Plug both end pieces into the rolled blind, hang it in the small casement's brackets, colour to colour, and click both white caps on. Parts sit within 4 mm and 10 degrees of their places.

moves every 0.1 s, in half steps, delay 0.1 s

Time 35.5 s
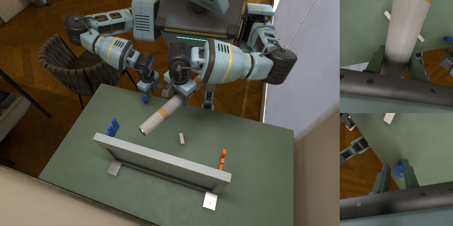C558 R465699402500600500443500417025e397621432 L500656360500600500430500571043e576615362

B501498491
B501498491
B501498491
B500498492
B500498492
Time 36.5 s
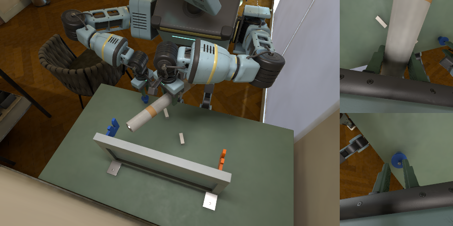C558 R458699406500600500438500421025e393621440 L491656362500600500435500576043e566615359

B501498494
B500499495
B500499495
B500499495
B501499496
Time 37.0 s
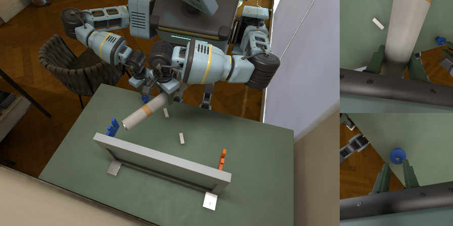C558 R456699408500600500437500423025e391621443 L488656363500600500436500577043e563615359

B501499497
hold
B500500499
hold
hold
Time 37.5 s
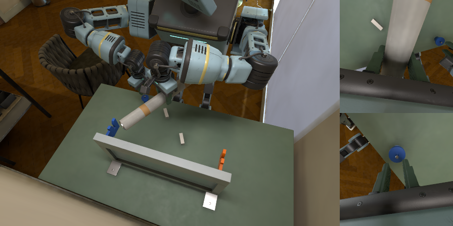C558 R455699408500600500436500423025e391621444 L486656364500600500437500577043e562615358

hold
R500506498
R501514498
R501526498
R501534496
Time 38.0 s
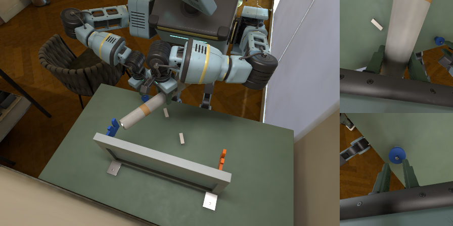C558 R455701408500600500436500423025e391622443 L486656364500600500437500577043e562615358

R499540496
R500540498
R500530500
R502516500500500500475
R500506500
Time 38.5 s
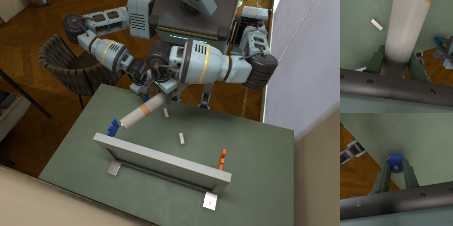C558 R455711407500600500436500423025e392626440 L486656364500600500437500577043e562615358

hold
hold
hold
hold
hold
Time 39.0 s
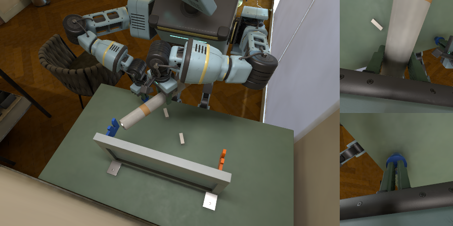C558 R455711407500600500436500423006e392627439 L486656364500600500437500577043e562615358

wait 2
R500488500
R498474500e495492512 L502500501500504500500
R494458501497500497500 L507504503500512500500
R484450502492502492500 L513506501502520500500
R465456506483506479500e458484609 L519510504502532500500
R447468509476510467500e449504658 L522516505501542498500
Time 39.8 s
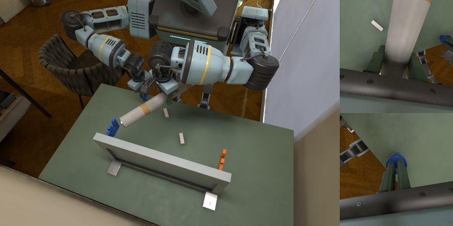C558 R452702407505600496435500424006e386623453 L488657364500600500446500584043e564617357

R439470510471512457500e458526689 L520514508500546498500
R441468510470514454500e478546694 L516512508500546500500
R448460508468514450500e505572684 L514510507502546500500
R456448504466514444500 L514508507502548500500
R464440504466514442500 L509506510502552500500
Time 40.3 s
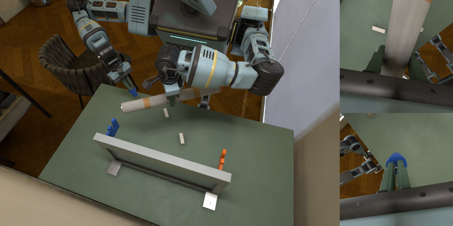C558 R438694410538588470429507430006e381633493 L493661365500600500483500598043e568620356

R474434504465512440500 L505506511500554498500
R490424502467510440500 L500500510500552498500
R503416503469508438500 L498498511500552498500e496498501
R515410503471506439500 L495496512500552500500
R523408503472504441500 L489494513500550500500
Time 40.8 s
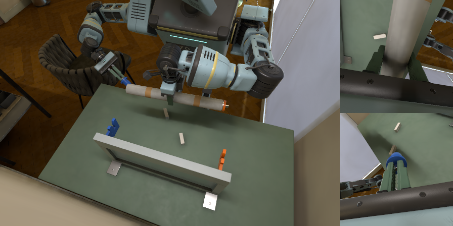C558 R433675412571542444431526432006e391655519 L494662368500600500532500595043e568623355

R527420502476504450500 L488494511500540500500
R525438500483502463500e525562500 L492494508500528500500
R519462502491500478500e517546494 L495494505500516500500
R508484500e507522496
hold
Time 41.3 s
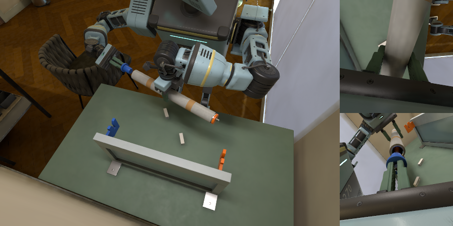C558 R438656412578501438442538428006e398670522 L491661371500600500561500579043e565623355

hold
hold
R503502495500498500500 L500498500500502498500
R507504488e492504483
R512504483500498500500e491508480
R517502484500498502500e491506478
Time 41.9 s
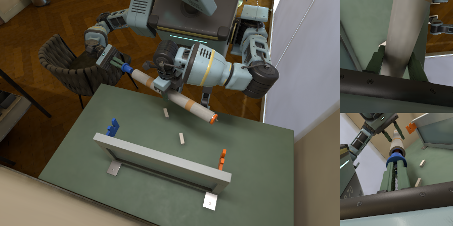C558 R440656410579500439443538427006e397671519 L491661371501600500562500578043e565623356

R521500483e491504478 L502498500
R523500482e491504480
R526500481e493506477
R530500479e494512473
R526500479e494512473
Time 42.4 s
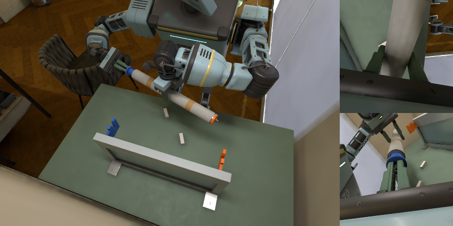C558 R446656405580501439444538427006e394673512 L491661371500600500562500578043e565623355

R521500485e493508479
R514498490
R509498494
R505500497
hold
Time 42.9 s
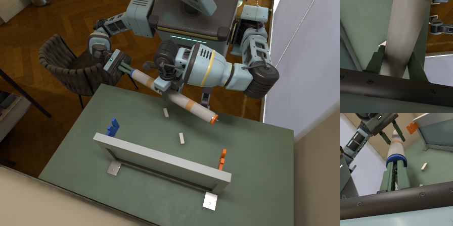C558 R450656402579501439443538427006e393674509 L492661370500600500562500579043e565623355

hold
hold
R504500499500498500516
hold
hold
hold
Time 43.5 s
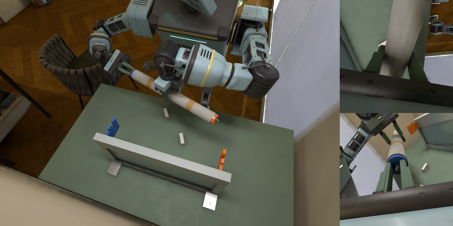C558 R450656402580500439444538426022e393674509 L492661370501600500561500579043e565623355

R497500503
R488500511
R476500518 L497496495
R464500523502500500500 L497494480500498500500
R468502514503500497500 L494486448500492500500e504492501
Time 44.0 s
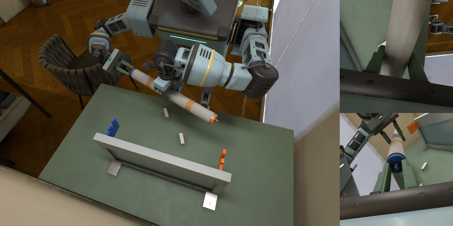C558 R448656404580500440444538426022e395675511 L491661370501600500562500578043e565623355

R486504491505500497500 L490478408500486500500e501470506
R499504471507500494500 L487472378498482500500e494464510
R505506460509500494500e483498461 L485474366498478500500e477476514
R508506457509502494500e486506456 L484480372498476500500e460488514
R510506455509502494500 L485486386498476500500e450492516
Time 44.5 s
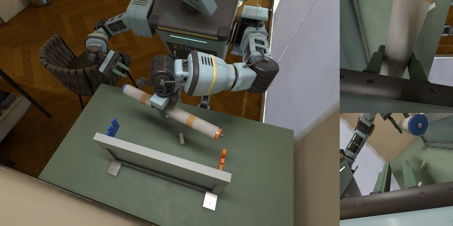C558 R444657400580500440446544429022e394675508 L489656345500600501552499586043e563618357

R508506457509500494500 L490496404498478499500
R508504463509500494500 L491502428498480499500
R506504472 L493508452498484500500
R505502485503500497500 L496506474498490500500
R503500493 L498502490
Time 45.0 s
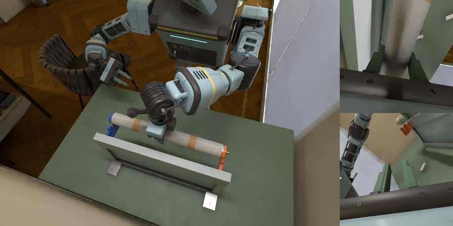C558 R447659389580500440448552432022e391676496 L486655321500600500533500594043e549619361

L500498498
L500498500
hold
hold
L497500503
L496502507500500502500
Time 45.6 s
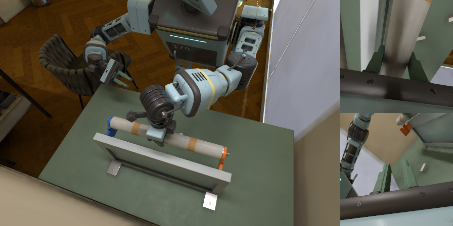C558 R447659389580500440449553433022e391676496 L485656321500600500533500595043e549619362

L494504510501500506500
L494508510501500506500
L496510507503500505500
L497512505
L500512502501500504500
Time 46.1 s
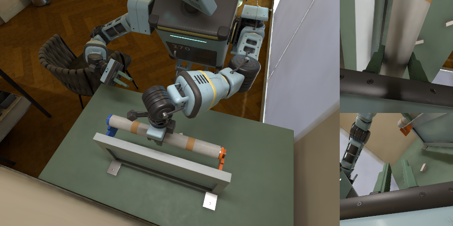C558 R447659389580500440449553433022e391676496 L484658323495600502533500594043e551620360

L502510500501500504500
L506504499
L506504499
L504510499500500498500
L502518500499500496500
